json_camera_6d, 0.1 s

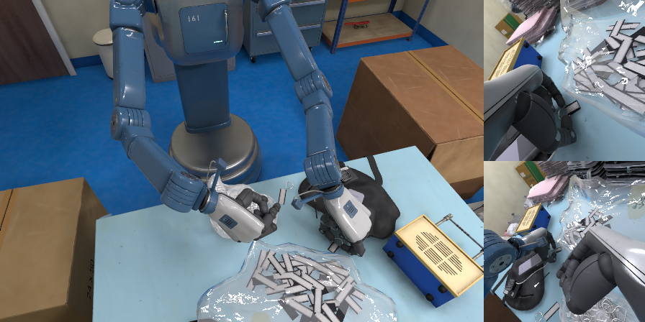R 93 131 857, 66 -12 74, 49 81 -31, 0, tips 30 63 114, 25 67 177, 9 62 106, -14 57 94, -32 55 84. L 293 253 932, 1 64 77, -73 -52 45, 10, tips 25 -43 154, 25 -88 156, 9 -61 101, -14 -57 90, -30 -56 81. Camera 1628, -1 -64 -77
{"right": {"position": [0.093, 0.131, 0.857], "rotation": [0.565, -0.567, -0.600, 0.492, 0.815, -0.307], "gripper": 0.000, "thumb": [0.030, 0.063, 0.114], "index": [0.025, 0.067, 0.177], "middle": [0.009, 0.062, 0.106], "ring": [-0.014, 0.057, 0.094], "little": [-0.032, 0.055, 0.084]}, "left": {"position": [0.293, 0.253, 0.932], "rotation": [-0.684, 0.563, -0.464, -0.729, -0.519, 0.447], "gripper": 0.010, "thumb": [0.025, -0.043, 0.154], "index": [0.025, -0.088, 0.156], "middle": [0.009, -0.061, 0.101], "ring": [-0.014, -0.057, 0.090], "little": [-0.030, -0.056, 0.081]}}

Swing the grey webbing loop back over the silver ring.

{"right": {"position": [0.093, 0.131, 0.857], "rotation": [0.565, -0.567, -0.600, 0.492, 0.815, -0.307], "gripper": 0.000, "thumb": [0.030, 0.063, 0.114], "index": [0.025, 0.068, 0.177], "middle": [0.009, 0.062, 0.106], "ring": [-0.014, 0.057, 0.094], "little": [-0.032, 0.055, 0.085]}, "left": {"position": [0.293, 0.246, 0.922], "rotation": [-0.685, 0.563, -0.463, -0.729, -0.519, 0.446], "gripper": 0.000, "thumb": [0.025, -0.047, 0.153], "index": [0.025, -0.086, 0.156], "middle": [0.009, -0.061, 0.098], "ring": [-0.014, -0.057, 0.086], "little": [-0.029, -0.057, 0.078]}}
